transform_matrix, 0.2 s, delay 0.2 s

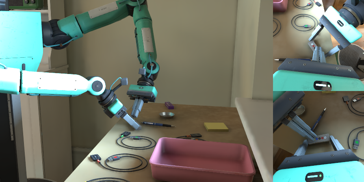R 546 374 21, 19 66 -72, 96 -28 0, 80. L 534 392 47, 36 -60 -72, -87 -50 -1, 1. Camera 1492 -207 392, -82 52 -22, 54 84 0
right matrix: 0.205 0.960 0.189 0.546 0.694 -0.279 0.663 0.374 0.690 -0.005 -0.724 0.021; gripper: 0.080
left matrix: 0.353 -0.865 0.356 0.534 -0.625 -0.501 -0.599 0.392 0.696 -0.011 -0.718 0.047; gripper: 0.001

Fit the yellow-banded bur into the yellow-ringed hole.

right matrix: 0.205 0.960 0.188 0.547 0.695 -0.278 0.663 0.374 0.689 -0.006 -0.725 0.021; gripper: 0.070
left matrix: 0.371 -0.866 0.336 0.535 -0.660 -0.500 -0.561 0.391 0.653 -0.013 -0.757 0.047; gripper: 0.000
